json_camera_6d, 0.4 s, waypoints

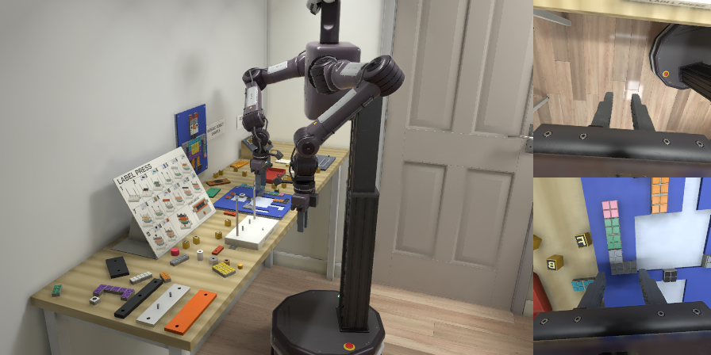R -25 33 2026, 0 94 34, -37 32 -87, 47. L 114 154 1513, -1 94 34, 37 -32 87, 25. Base. Camera 766, 1 -94 -34
{"right": {"position": [-0.025, 0.033, 2.026], "rotation": [0.929, 0.129, -0.346, -0.369, 0.317, -0.874], "gripper": 0.047}, "left": {"position": [0.114, 0.154, 1.513], "rotation": [-0.929, -0.134, 0.344, 0.369, -0.317, 0.874], "gripper": 0.025}, "base": [0.000, 0.000, 0.000]}

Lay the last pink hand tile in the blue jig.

{"right": {"position": [-0.078, -0.046, 2.127], "rotation": [0.955, 0.105, -0.278, -0.297, 0.322, -0.899], "gripper": 0.028}, "left": {"position": [0.114, 0.154, 1.513], "rotation": [-0.929, -0.134, 0.344, 0.369, -0.316, 0.874], "gripper": 0.025}, "base": [0.000, 0.000, 0.000]}
